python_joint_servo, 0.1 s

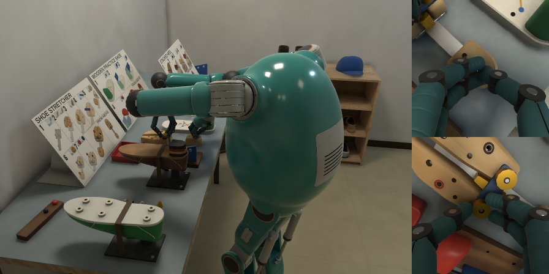R joints 75 0 -45 53 50 -99 164, 487 84 55, -3 0 -100, -33 -94 1, 15, tips 0 -17 146, 12 14 146, -12 16 146. L joints 79 34 -90 126 -148 84 9, 376 -1 61, 55 -17 -82, -29 -96 0, 0, tips 0 6 145, 12 -3 146, -12 -3 146. Torso joints 487. Base. Camera -641 1038 834, 60 -64 -48, -73 -68 0
right.servo_j([1.305, 0.001, -0.784, 0.916, 0.881, -1.728, 2.870])
right.gripper.move(0.015)
right.move_thumb(0.000, -0.017, 0.146)
right.move_index(0.012, 0.014, 0.146)
right.move_middle(-0.012, 0.016, 0.146)
left.servo_j([1.371, 0.593, -1.574, 2.207, -2.588, 1.469, 0.156])
left.gripper.move(0.000)
left.move_thumb(0.000, 0.006, 0.145)
left.move_index(0.012, -0.003, 0.146)
left.move_middle(-0.012, -0.003, 0.146)
torso.move(0.487)
base.move(0.000, 0.000, 0.000)

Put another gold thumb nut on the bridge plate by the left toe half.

right.servo_j([1.309, -0.002, -0.784, 0.908, 0.881, -1.724, 2.866])
right.gripper.move(0.022)
right.move_thumb(0.000, -0.021, 0.146)
right.move_index(0.012, 0.018, 0.146)
right.move_middle(-0.012, 0.020, 0.146)
left.servo_j([1.368, 0.593, -1.577, 2.205, -2.589, 1.467, 0.156])
left.move_thumb(0.000, 0.003, 0.144)
left.move_index(0.012, -0.001, 0.145)
left.move_middle(-0.012, -0.001, 0.145)
